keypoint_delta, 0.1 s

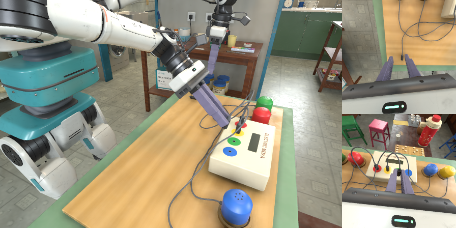R 139 291 440, 63 69 -34, -47 0 -88, 13. L 162 270 783, -9 100 3, -32 0 -95, 40. Base. Camera 1204, 0 53 85, 100 1 0

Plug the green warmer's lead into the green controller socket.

R509519494512473479525474503 L500500500 B500500500
